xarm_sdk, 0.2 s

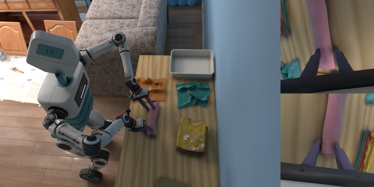R 532 -74 30, 49 22 -84, 86 0 50, 42. L 531 100 29, 48 -23 -85, -87 1 -50, 42. Base. Camera 756 -845 1493, -17 58 -79, 98 14 -11
right.set_servo_cartesian([532.4, -73.6, 29.7, 149.2, -11.1, 96.8])
right.set_gripper_position(281)
left.set_servo_cartesian([531.3, 100.2, 28.5, -149.5, -11.2, -97.0])
left.set_gripper_position(280)
base.move(0.0, 0.0, 0.0)

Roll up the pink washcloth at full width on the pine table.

right.set_servo_cartesian([532.4, -73.6, 28.7, 149.2, -11.1, 96.8])
right.set_gripper_position(208)
left.set_servo_cartesian([531.4, 100.1, 27.5, -149.5, -11.2, -96.5])
left.set_gripper_position(207)
base.move(0.1, 0.0, 0.0)
